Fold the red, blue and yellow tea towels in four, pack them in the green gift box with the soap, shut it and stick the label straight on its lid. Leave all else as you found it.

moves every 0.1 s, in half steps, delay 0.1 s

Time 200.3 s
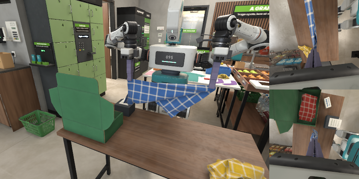C522 R495563444500600501539499592003e461515508 L588557404497600492540509591002e656506443

hold
hold
hold
hold
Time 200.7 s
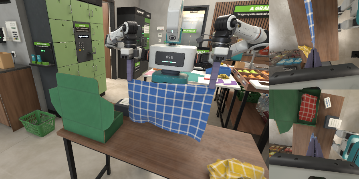C522 R495563444500600501539499592003e461515508 L588557404497600492540509591002e656506443

hold
hold
hold
hold
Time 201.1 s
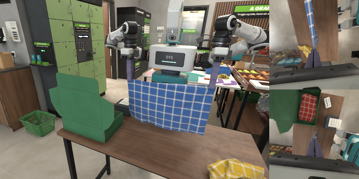C522 R495563444500600501539499592003e461515508 L588557404497600492540509591002e656506443

hold
hold
hold
hold
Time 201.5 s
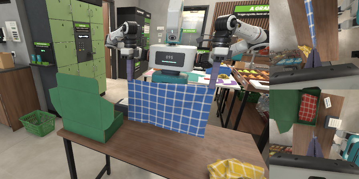C522 R495563444500600501539499592003e461515508 L588557404497600492540509591002e656506443

hold
hold
hold
hold
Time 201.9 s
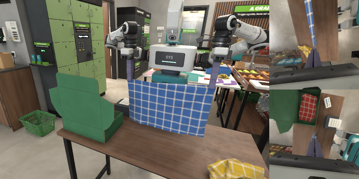C522 R495563444500600501539499592003e461515508 L588557404497600492540509591002e656506443

hold
hold
hold
hold
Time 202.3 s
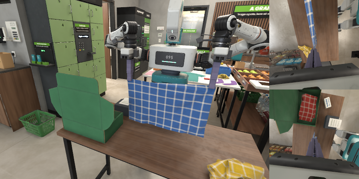C522 R495563444500600501539499592003e461515508 L588557404497600492540509591002e656506443

hold
hold
hold
hold
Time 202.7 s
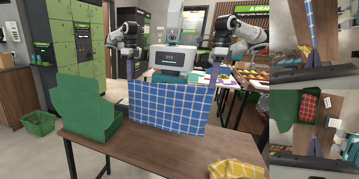C522 R495563444500600501539499592003e461515508 L588557404497600492540509591002e656506443

hold
hold
hold
hold
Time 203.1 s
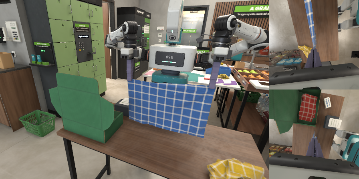C522 R495563444500600501539499592003e461515508 L588557404497600492540509591002e656506443

hold
hold
hold
hold
hold
